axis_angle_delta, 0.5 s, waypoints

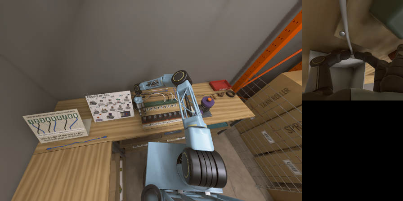R 631 408 10, -36 15 -92, -72 -67 18, 10, tips 0 -19 158, 30 125 157, 0 14 160, -30 125 157. Base. Head 3 53. Camera 14 208 1002, 60 3 -80, 5 -100 0

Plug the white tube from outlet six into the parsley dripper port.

position: 0.0 0.0 0.0; gripper: 0.0; thumb: 0.0 1.6 -1.0; index: 0.0 -0.7 0.6; middle: 0.0 -2.5 -1.7; ring: 0.0 -0.7 0.6
base: 0.0 0.0 0.0
